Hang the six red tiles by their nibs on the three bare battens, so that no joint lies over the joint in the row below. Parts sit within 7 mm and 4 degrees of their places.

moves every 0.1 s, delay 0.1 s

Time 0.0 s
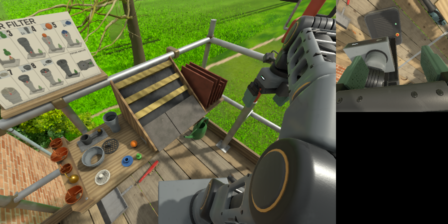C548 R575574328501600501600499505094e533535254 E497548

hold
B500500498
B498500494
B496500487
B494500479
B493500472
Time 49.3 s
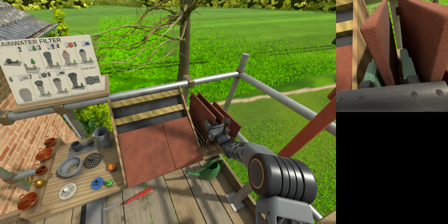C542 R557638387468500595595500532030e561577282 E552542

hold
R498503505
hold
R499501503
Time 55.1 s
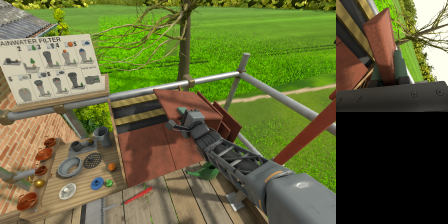C542 R510589353461504592521403513013e543540236 E552542

R492523490525501495500
R491522491525500496500
R491523492525499496500
R488524494522500496500
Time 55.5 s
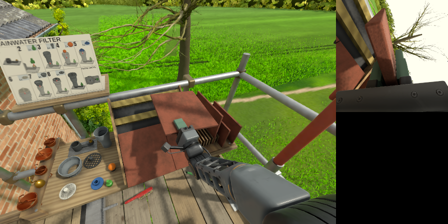C542 R507602349461481590514402486016e539545248 E552542

R483526496518500497500
R482521498513500498500
R485514499510500498500
R493504499
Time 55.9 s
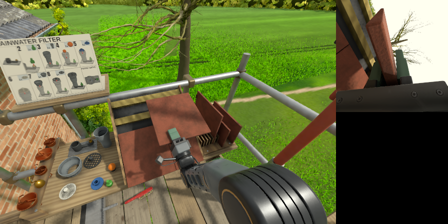C542 R500614348461469587511405471017e533555262 E552542

hold
R500494499
R500493499507500499500
R499494499
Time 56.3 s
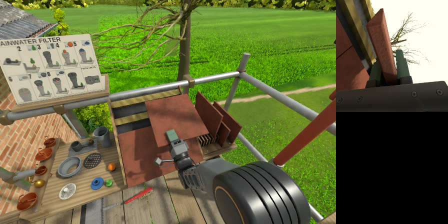C542 R499616348461468587511405470017e531557265 E552542

R498499501506499499500
R496504504505499498500
R494511508503499498500
R492515510503498498500
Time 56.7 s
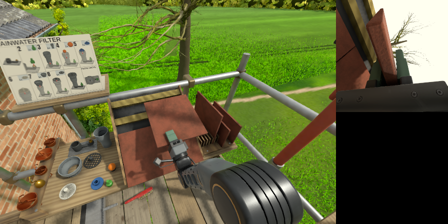C542 R498618349460470586510405471017e531559266 E552542

R493516509504498498500
R496512509
R499509508506501499500
R500508507
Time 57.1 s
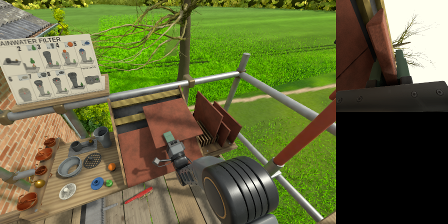C542 R495627354458473586509404474017e529565271 E552542

R500509506
R500510505506500500500
R500512503505500500500
R500514501506501500500
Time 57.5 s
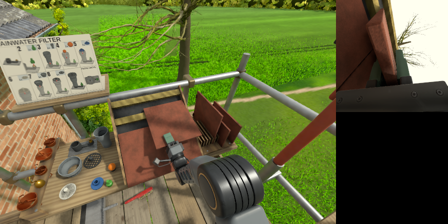C542 R495633357458472587510404474016e528570275 E552542

R501513499
R501510497506501501500
R502505496
R501503496505500501500
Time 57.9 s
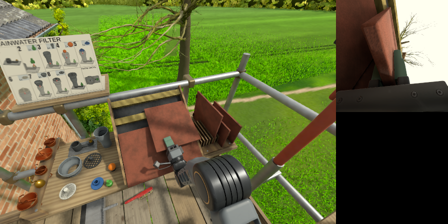C542 R496639356459470586510405471011e527576279 E552542

R501500497
hold
hold
R501500496499501500519
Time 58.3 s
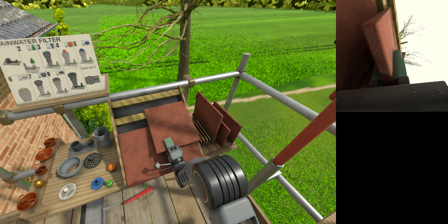C542 R496640356459468585511405470011e527579280 E552542

hold
hold
hold
hold
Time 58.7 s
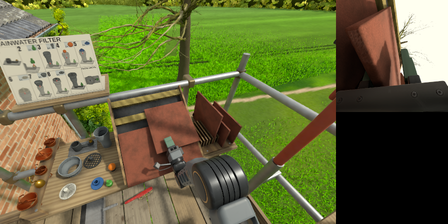C542 R496640356459468586511405470032e527578280 E552542

hold
R500501497498500500500
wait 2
R501503495497500499500
R502506494494500499500
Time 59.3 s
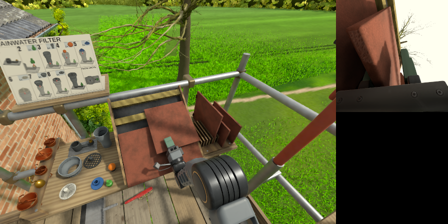C542 R496640356460468586511405470032e526579280 E552542

R503512490490500497500
R504516487488500496500
R506519485487500496500
R507518484488500496500
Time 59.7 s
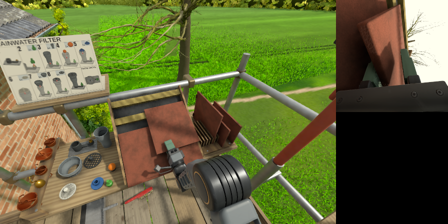C542 R497645353459480589507402481031e527576279 E552542

R507515482490500497500
R508513482493500498500
R513507483494499502500
R521500487493499507500
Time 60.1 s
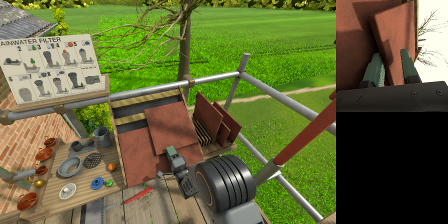C542 R500651347458491590503400492031e528574278 E552542

R529493492492500512500
R534493498491500516500
R537493502492500517500
R537495505492500517500
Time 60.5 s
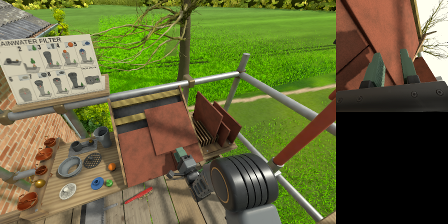C542 R512648345459493591523403503030e535570277 E552542

R536498507492500518500
R536500509492501518500
R536501510492501517500
R535502510492500517500
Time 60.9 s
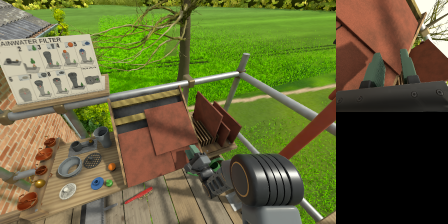C542 R526647348461494592544411513030e546569278 E552542

R536502509492500517500
R535502509491500517500
R535501509492501517500
R536502509492501517500
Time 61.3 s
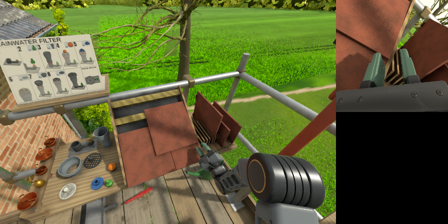C542 R541648352462495592564427523030e556570278 E552542

R536501509492501518500
R537501509492501518500
R537501508492500517500
R538500508492500517500
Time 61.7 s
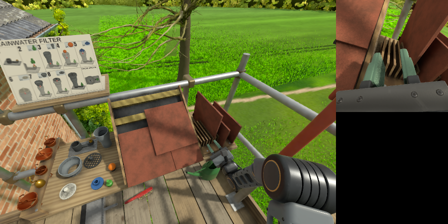C542 R558649356464497593583452530030e565572278 E552542

R538499508491501517500
R539500508491501517500
R539500508492501517500
R537499509492501517500
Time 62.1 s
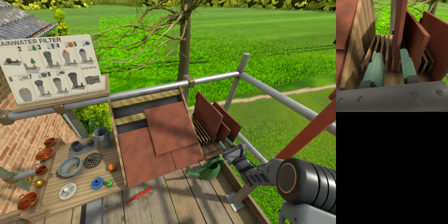C542 R575649360464500593591479535030e574574276 E552542

R529499512493500514500
R519499518495500511500
R505500526497501507500
R493500532
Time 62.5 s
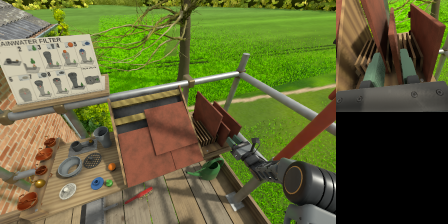C542 R586649366465501594594500535030e580578275 E552542

R487500535
R487500535
R489500530
R491499523
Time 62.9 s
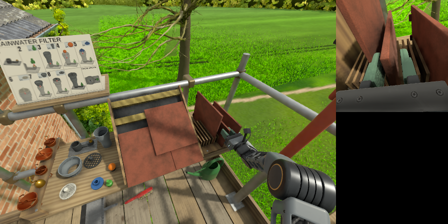C542 R581649381465501594594501535030e576585280 E552542

R494499515
R496500508
hold
hold
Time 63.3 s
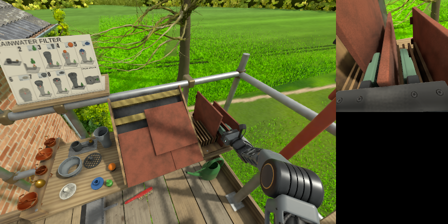C542 R579648386465501594594501535030e574588283 E552542

hold
R499501501500500500470
hold
hold
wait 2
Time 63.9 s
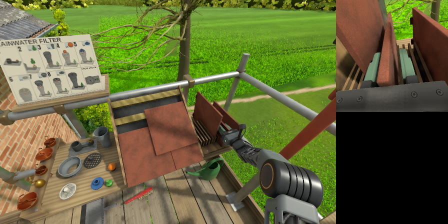C542 R579648386465501594594501535023e574588283 E552542

hold
hold
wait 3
R500494501497500499500
R499486503494499498500
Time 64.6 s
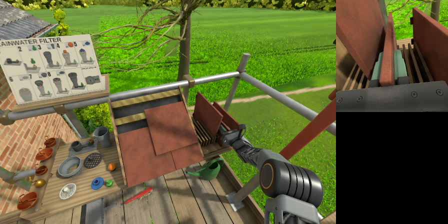C542 R579648386465501594594501535011e574588283 E552542

R497475507489499495500
R496467510485499494500
R495463511484499494500
R496463510486500495500
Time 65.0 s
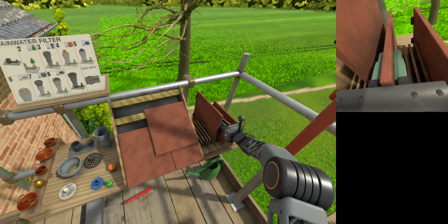C542 R578641389466519592594501535011e572580280 E552542

R498458507491500497500
R500452502497500499500
R501445499
R502443496
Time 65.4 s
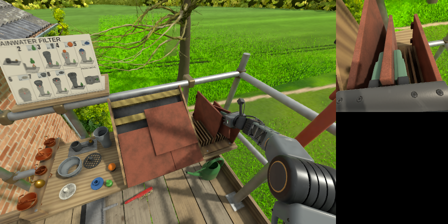C542 R577626392467537587594501535011e568571275 E552542

R502440495504500501500
R502440494
R502440494
R502441494
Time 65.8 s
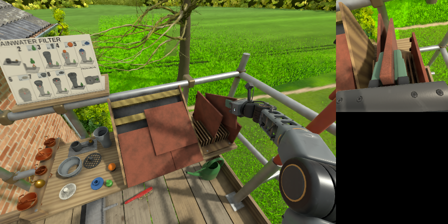C542 R577603390468538587594501535011e566562269 E552542

R503440495
R502440495505500501500
R499444493
R494449492506499499500
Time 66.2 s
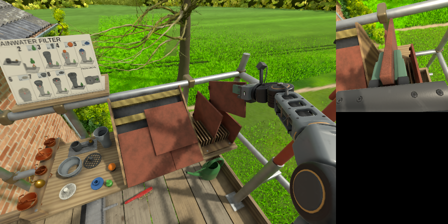C542 R578580387468537587594501535011e565557264 E552542

R486459490507498496500
R478470488509497493500
R469483484510495490500
R463492482511494488500
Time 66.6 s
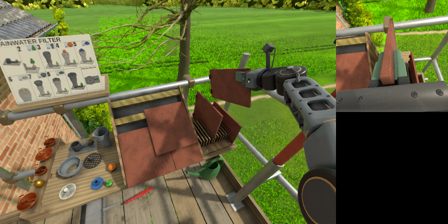C542 R573563383468534589593492537011e562552259 E552542

R459499481511494486500
R458501481512494486500
R458501480512494485500
R459502480512494485500
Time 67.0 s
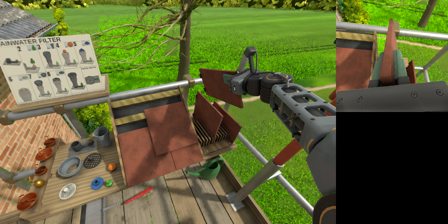C542 R556563376467527590586468541011e555545248 E552542

R459503480511493485500
R459503481512493485500
R460504481512494485500
R459507480513494485500
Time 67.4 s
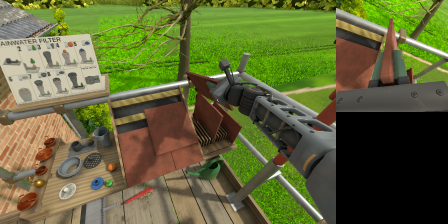C542 R538566368464521591572445541011e549541239 E552542

R457511479513495486500
R456515479514496487500
R456519479514496489500
R457522480514497490500
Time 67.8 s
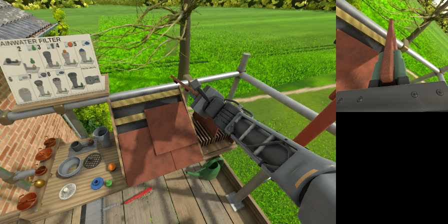C542 R520571360463514592557425534011e546539233 E552542

R458523481514499491500
R458525481515500492500
R459526482515500492500
R459527483514500492500
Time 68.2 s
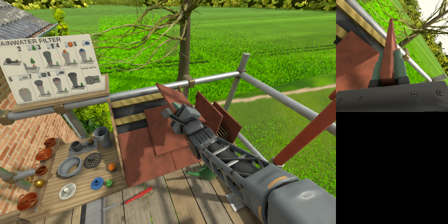C542 R502583352463502593546414521011e541539234 E552542

R459526483515499492500
R458527482515499492500
R459527483515499492500
R459527484515499493500
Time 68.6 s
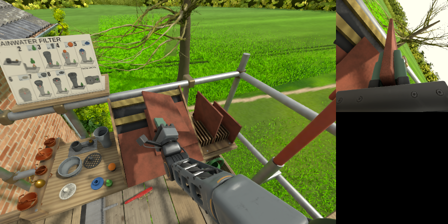C542 R484596344463491593537407505011e532543242 E552542

R459527485516499493500
R459528485515500492500
R459529485515500492500
R460530486515500492500
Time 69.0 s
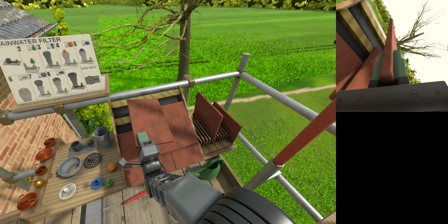C542 R469608339462480590528404490011e518553252 E552542

R465532491514500492500
R471533495512501492500
R480526498509502493500
R488517499507502495500
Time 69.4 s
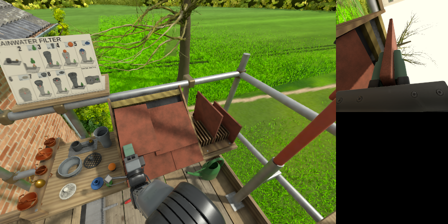C542 R451625334460469586516405473011e503568258 E552542

R495505500
R499500500
hold
hold
